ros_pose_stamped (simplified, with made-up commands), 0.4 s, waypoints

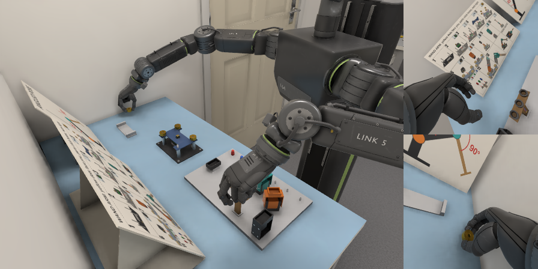R 686 -378 25, 0 0 -100, 99 -13 0, 17, tips 13 25 104, 20 54 105, 5 54 105, -8 34 51, -18 33 46. L 473 338 150, 0 0 -100, -100 0 0, 32, tips 13 -17 105, 20 -62 105, 5 -62 105, -9 -34 56, -18 -33 50. Base. Camera 634 656 557, -21 -79 -57, -96 29 -4
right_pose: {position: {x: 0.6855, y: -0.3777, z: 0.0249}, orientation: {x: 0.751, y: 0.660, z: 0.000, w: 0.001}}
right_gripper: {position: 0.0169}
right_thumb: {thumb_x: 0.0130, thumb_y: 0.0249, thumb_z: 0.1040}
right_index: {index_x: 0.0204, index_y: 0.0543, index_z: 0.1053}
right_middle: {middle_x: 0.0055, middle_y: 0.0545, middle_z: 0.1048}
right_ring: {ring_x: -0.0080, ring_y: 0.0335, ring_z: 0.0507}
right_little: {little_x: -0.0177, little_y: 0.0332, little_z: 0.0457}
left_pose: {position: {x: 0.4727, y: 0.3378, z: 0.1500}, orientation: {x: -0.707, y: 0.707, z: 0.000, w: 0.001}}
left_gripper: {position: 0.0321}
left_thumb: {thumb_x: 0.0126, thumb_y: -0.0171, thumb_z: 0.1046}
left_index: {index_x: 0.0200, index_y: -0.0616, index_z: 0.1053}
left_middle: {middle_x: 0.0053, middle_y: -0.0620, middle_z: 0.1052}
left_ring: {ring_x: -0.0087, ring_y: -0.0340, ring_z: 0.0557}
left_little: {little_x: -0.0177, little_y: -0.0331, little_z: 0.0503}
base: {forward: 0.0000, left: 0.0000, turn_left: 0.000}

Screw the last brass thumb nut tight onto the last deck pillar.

right_pose: {position: {x: 0.6574, y: -0.3089, z: 0.0660}, orientation: {x: 0.661, y: 0.750, z: 0.000, w: 0.002}}
right_gripper: {position: 0.0019}
right_thumb: {thumb_x: 0.0138, thumb_y: 0.0389, thumb_z: 0.0995}
right_index: {index_x: 0.0191, index_y: 0.0465, index_z: 0.1030}
right_middle: {middle_x: 0.0053, middle_y: 0.0488, middle_z: 0.1027}
right_ring: {ring_x: -0.0080, ring_y: 0.0345, ring_z: 0.0476}
right_little: {little_x: -0.0178, little_y: 0.0342, little_z: 0.0437}
left_pose: {position: {x: 0.4727, y: 0.3379, z: 0.1500}, orientation: {x: -0.707, y: 0.707, z: 0.000, w: 0.001}}
left_gripper: {position: 0.0323}
left_thumb: {thumb_x: 0.0127, thumb_y: -0.0173, thumb_z: 0.1046}
left_index: {index_x: 0.0201, index_y: -0.0614, index_z: 0.1053}
left_middle: {middle_x: 0.0055, middle_y: -0.0621, middle_z: 0.1052}
left_ring: {ring_x: -0.0087, ring_y: -0.0340, ring_z: 0.0556}
left_little: {little_x: -0.0174, little_y: -0.0331, little_z: 0.0504}
